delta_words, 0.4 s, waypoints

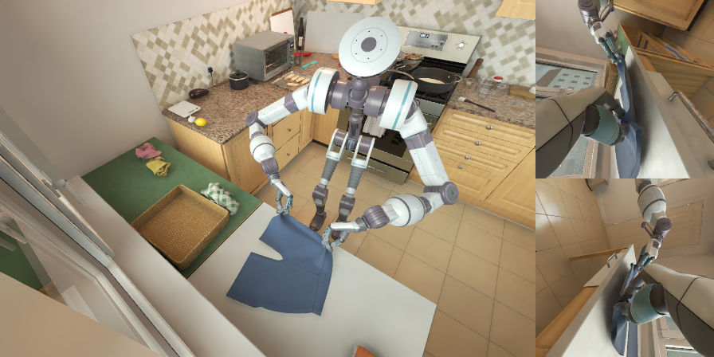R 27 1043 782, -27 70 -66, 87 -12 -48, 0, tips 23 65 149, 29 83 154, 6 53 150. L 257 1042 561, -42 70 -58, 87 12 -48, 0, tips 24 -65 149, 31 -85 154, 7 -54 151. Base. Camera 1859, -3 71 70, 100 4 0

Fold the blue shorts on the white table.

R right 15 up 4 away 27 tipaway 0t501514493i500485495m500498499 L right 15 up 4 away 26 tipaway 0t500487493i499513497m500503498
